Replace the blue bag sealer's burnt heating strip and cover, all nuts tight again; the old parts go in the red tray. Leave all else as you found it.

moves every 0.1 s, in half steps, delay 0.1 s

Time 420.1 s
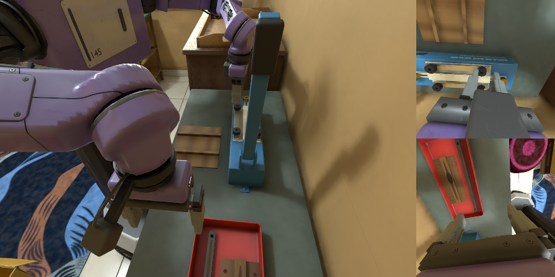C542 R482586290500600500401500511094e400513279 L522600410501600500510500600033e508541495

L491476578501386502500
L491478578501386502540
L490476577501386502540
L490476577500386500540e446482567
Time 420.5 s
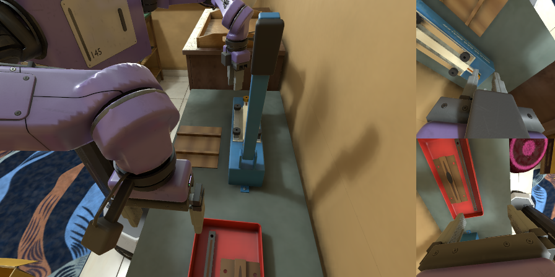C542 R482586290500600500401500511094e400513279 L520596423501600500444500583048e501535507

L490476577500390500531
L492480571501398502500
L493484557501418502500
L495488540501440502500
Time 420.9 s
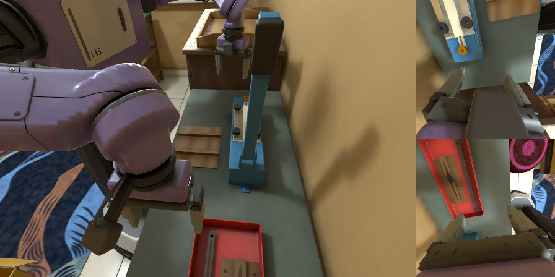C542 R482585290500600500401500511094e400513279 L519592437501600500405501532094e492532517

L497492523500466500500
hold
L499500503500496500500
hold
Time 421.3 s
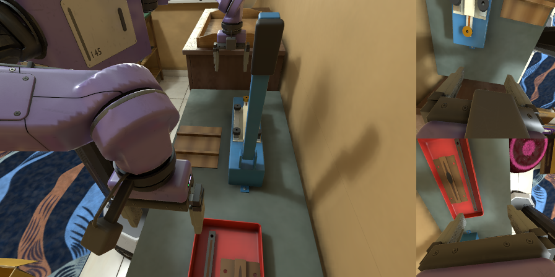C542 R482586290500600500401500511094e400513279 L518590440501600500401501511094e489532519

hold
hold
hold
hold
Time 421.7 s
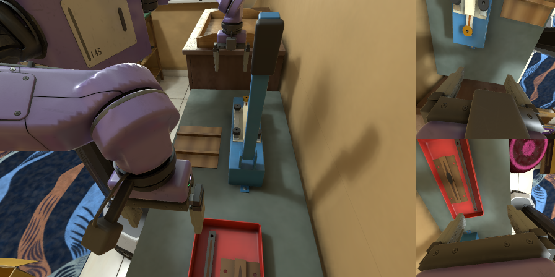C542 R482586290500600500401500511094e400513279 L518590440501600500401501511094e489532519

hold
hold
hold
hold
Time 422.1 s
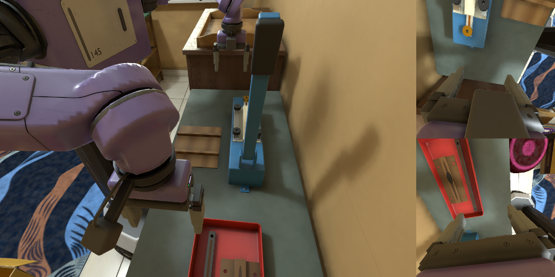C542 R482586290500600500401500511094e400513279 L518590440501600500401501511094e489532519

done
